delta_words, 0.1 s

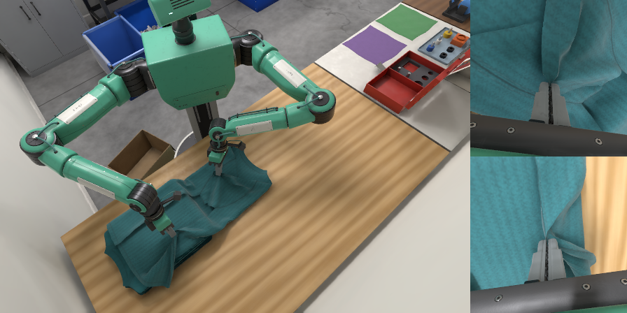R -293 980 277, 22 94 -27, 60 -35 -72, 1. L -137 1029 543, -10 93 -36, -25 -37 -89, 2. Base. Camera 1900, -6 86 51, 100 7 0

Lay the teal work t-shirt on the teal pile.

R left 4 down 10 away 6 tipnear 2 tipright 2 close 1 L left 2 down 9 away 2 tipnear 2 close 2 B500500500
